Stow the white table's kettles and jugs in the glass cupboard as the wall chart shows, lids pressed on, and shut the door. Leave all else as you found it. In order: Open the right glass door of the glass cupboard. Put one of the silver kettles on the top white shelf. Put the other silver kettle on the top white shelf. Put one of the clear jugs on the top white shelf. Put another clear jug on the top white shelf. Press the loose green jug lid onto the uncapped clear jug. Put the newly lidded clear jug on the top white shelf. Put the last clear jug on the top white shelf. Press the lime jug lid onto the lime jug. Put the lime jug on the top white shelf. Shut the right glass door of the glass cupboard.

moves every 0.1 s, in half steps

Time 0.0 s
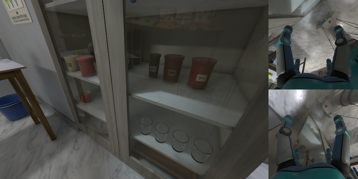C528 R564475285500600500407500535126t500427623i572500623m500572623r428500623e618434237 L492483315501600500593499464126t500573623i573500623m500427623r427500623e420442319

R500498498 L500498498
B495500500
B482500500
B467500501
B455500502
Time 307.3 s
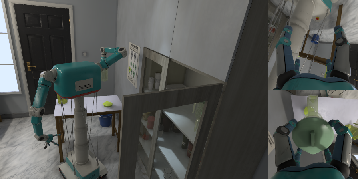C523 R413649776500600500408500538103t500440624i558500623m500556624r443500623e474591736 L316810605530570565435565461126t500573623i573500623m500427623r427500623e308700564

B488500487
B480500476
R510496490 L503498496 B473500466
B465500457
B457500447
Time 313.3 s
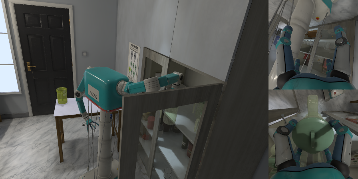C523 R591649553499600500544500590103t500440624i558500623m500556624r443500623e538596503 L405810665563570466465565567126t500573623i573500623m500427623r427500623e365700676

R602498488i478498500m499482500r521498500
R599496494i478498500m499482500r521498500
R593496501i478498500m499482500r521498500 L500498500
R585498512i478498500m499482500r521498500
R584500522i478498500m499482500r521498500
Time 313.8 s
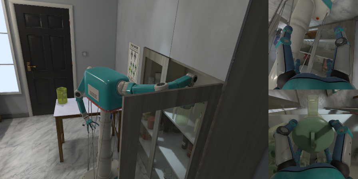C523 R618649553499600500544500590103t500440624i558500623m500556624r443500623e557609513 L405810665563570466465565567126t500573623i573500623m500427623r427500623e365700676

R581502526500500498500i478498500m499482500r521498500
R577502526i478498500m499482500r521498500
R568500522i478498500m499482500r521498500
R552502518i478498500m499482500r521498500
R533506512i478498500m499482500r521498500
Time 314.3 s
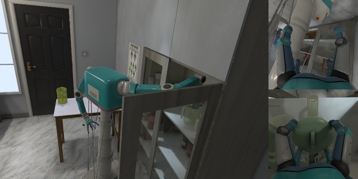C523 R636651560499600500544500590103t500440624i558500623m500556624r443500623e571618531 L405810665563570465465565567126t500573623i573500623m500427623r427500623e365700676

R518510504i478498500m499482500r521498500
R506512499i478498500m499482500r521498500
R500516498i478498500m499482500r521498500
R498514500i478498500m499482500r521498500
Ri478498500m499482500r521498500
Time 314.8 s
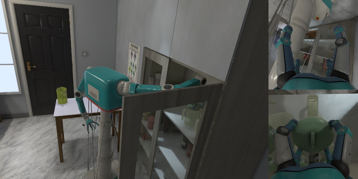C523 R638655560500600500544500590103t500440624i558500623m500556624r443500623e573620533 L405810665563570466465565567126t500573623i573500623m500427623r427500623e365700676

Ri479498500m499482500r521498500
Ri479498500m499482500r521498500
Ri479498500m499482500r521498500
R500500500t500506501i487499501m500489501r512499501
Rt500501500i498500500m500498500r502500500
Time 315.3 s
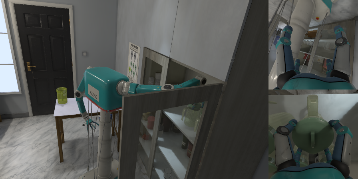C523 R638655560500600500544500590103t500440624i558500623m500556624r443500623e573620533 L405810665563570465465565567126t500573623i573500623m500427623r427500623e365700676

Rt500499500i501500500m500501500r499500500
Rt500497500i502500500m500502500r498500500
Rt500496500i503500500m500503500r497500500
R500500502t500494500i506500500m500507500r494500500
Rt500493500i509500500m500510500r491500500
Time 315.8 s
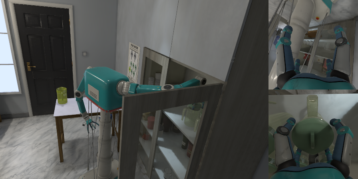C523 R638655560500600500544500590115t500434624i563500623m500562624r437500623e573620533 L405810665563570465465565567126t500573623i573500623m500427623r427500623e365700676

Rm500509500r492500500
hold
hold
hold
hold
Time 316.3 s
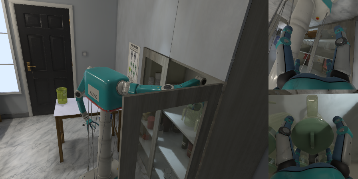C523 R638655560500600500544500590126t500429624i570500623m500569624r430500623e573620533 L405810665563570465465565567126t500573623i573500623m500427623r427500623e365700676

R498494498500500496500t500501499
R496486498503500490500e487488474
R494478497506500487500e480482465
R491474495506500483500
R479476493506500485500
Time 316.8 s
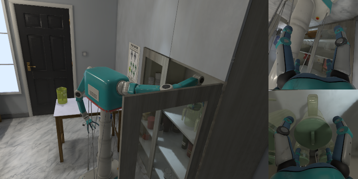C523 R637651559511599504543492590125t500431623i570500623m500569624r430500623e569617526 L405810666563570465465565567126t500573623i573500623m500427623r427500623e365700676

R454482484503498488500
R430490475503498490500
R411492469503500492500
R399494472503500494500
R395496481
